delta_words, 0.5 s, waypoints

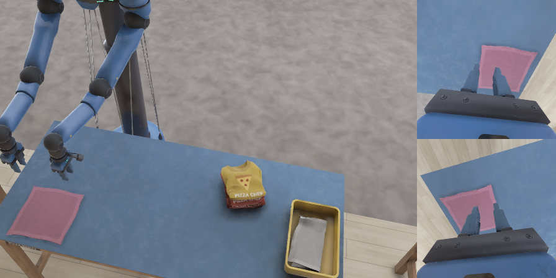R -825 1483 1071, 0 100 0, 27 0 96, 32. L -604 1485 1032, 0 100 0, -25 0 -97, 32. Base. Camera 1691, 1 77 64, 100 -1 0

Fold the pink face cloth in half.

R right 1 down 123 L right 1 down 122 B500500500
